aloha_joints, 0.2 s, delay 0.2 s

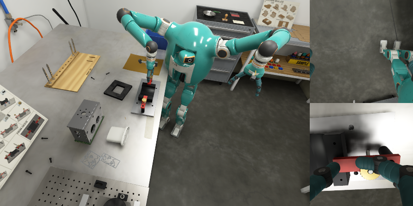R joints 112 63 -95 121 -76 73 57, 377 -136 1000, 1 0 -100, -94 -34 -1, 39, tips 0 -38 145, 12 1 136, -12 34 147. L joints 2 129 17 94 -51 95 -75, 355 435 1192, 0 1 -100, 0 -100 -1, 126, tips 0 75 145, 12 -74 147, -12 -74 147. Torso joints 482. Base. Camera 1214 321 1804, -60 -28 -75, -50 86 8
[0.043, 2.253, 0.301, 1.642, -0.887, 1.652, -1.313, 1.00, 0.000, 0.075, 0.145, 0.012, -0.074, 0.147, -0.012, -0.074, 0.147, 1.951, 1.097, -1.650, 2.113, -1.327, 1.271, 0.995, 0.31, 0.000, -0.038, 0.145, 0.012, 0.001, 0.136, -0.012, 0.034, 0.147, 0.482, 0.000, 0.000, 0.000]

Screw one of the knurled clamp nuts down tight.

[0.040, 2.253, 0.300, 1.640, -0.887, 1.651, -1.316, 1.00, 0.000, 0.075, 0.145, 0.012, -0.074, 0.147, -0.012, -0.074, 0.147, 1.946, 1.099, -1.646, 2.132, -1.317, 1.269, 0.975, 0.52, 0.000, -0.035, 0.145, 0.012, 0.065, 0.141, -0.012, 0.033, 0.147, 0.482, 0.000, 0.000, -0.001]
